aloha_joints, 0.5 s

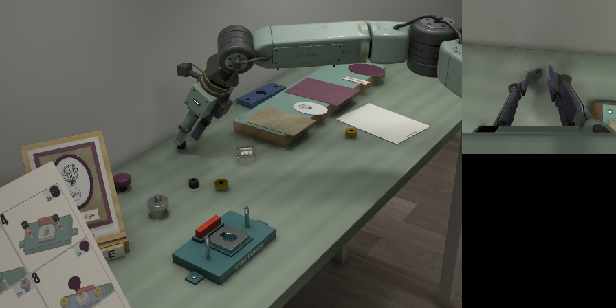R joints 39 94 -91 81 -107 63 40, 949 29 39, 54 7 -84, 12 -99 0, 36. Torso joints 587. Base. Camera 65 882 660, 58 -65 -48, -76 -65 -4
[0.689, 1.636, -1.593, 1.421, -1.859, 1.099, 0.701, 0.30, 0.587, 0.000, 0.000, 0.000]

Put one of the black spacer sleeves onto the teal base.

[0.650, 1.610, -1.607, 1.348, -1.868, 1.072, 0.671, 0.30, 0.587, 0.000, 0.000, 0.000]
